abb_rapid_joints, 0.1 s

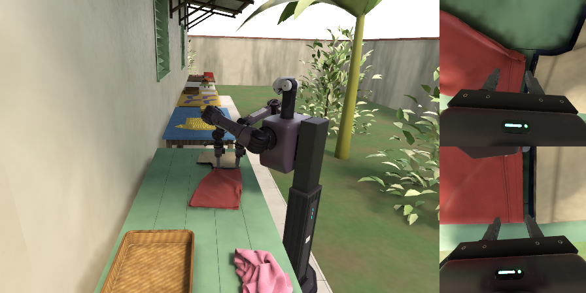R joints 102 25 -110 111 -66 4 132, 409 -36 866, 2 10 -99, 69 -72 -6, 54. L joints 109 11 -123 86 -64 23 28, 499 54 866, -7 2 -100, 69 -72 -6, 56. Torso joints 681. Base. Camera -675 1278 1625, 65 -68 -35, -72 -70 3
T_ROB_R: MoveAbsJ [102.4,24.6,-110.0,111.4,-66.2,4.4,132.3], vmax, fine, tool0;
T_ROB_R: g_MoveTo 54.3;
T_ROB_L: MoveAbsJ [108.7,11.3,-122.9,86.5,-64.0,23.1,28.1], vmax, fine, tool0;
T_ROB_L: g_MoveTo 56.1;
Set_torso [680.9];
Set_base [0.0,0.0,0.0];

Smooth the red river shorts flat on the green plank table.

T_ROB_R: MoveAbsJ [101.8,24.4,-111.7,110.2,-64.5,4.6,131.3], vmax, fine, tool0;
T_ROB_R: g_MoveTo 51.9;
T_ROB_L: MoveAbsJ [107.2,10.1,-123.4,85.0,-63.6,22.8,28.0], vmax, fine, tool0;
T_ROB_L: g_MoveTo 59.1;
Set_torso [680.0];
Set_base [0.1,0.0,0.0];
